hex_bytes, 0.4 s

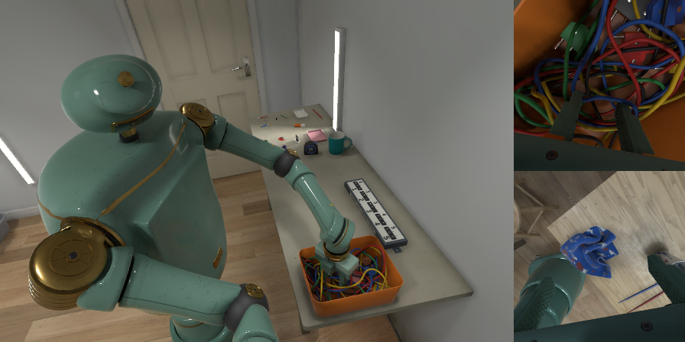R -62 632 22, 0 100 0, -24 0 -97, 110. L 126 775 488, 1 100 0, 66 0 -75, 40. Base. Camera 839, -8 59 80, 99 14 0

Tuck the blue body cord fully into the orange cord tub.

80080080080080080000080F8083CC800800800A28800800800
